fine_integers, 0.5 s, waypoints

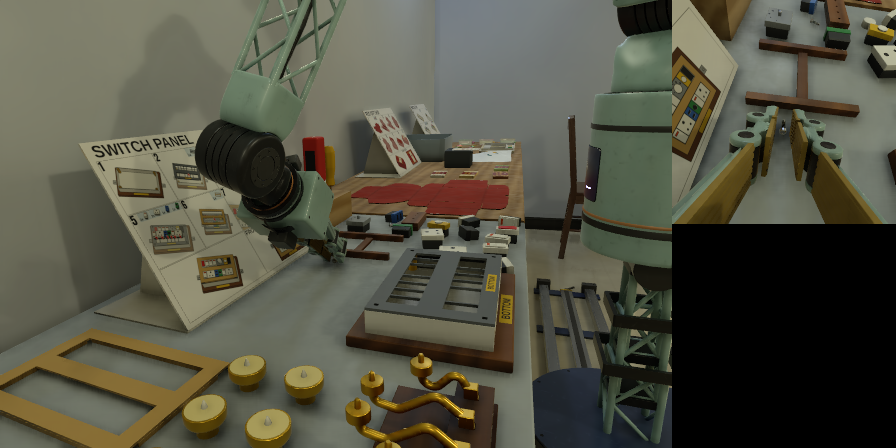R 615 410 29, -1 -78 -63, -100 1 1, 17. Base. Camera 291 1153 304, 37 -89 -26, -93 -38 -5
61541,41003,2859,16772,-16930,7967,1692,0,0,0

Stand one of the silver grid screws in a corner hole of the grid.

61533,40960,2891,16808,-16950,7967,692,2,-1,-1
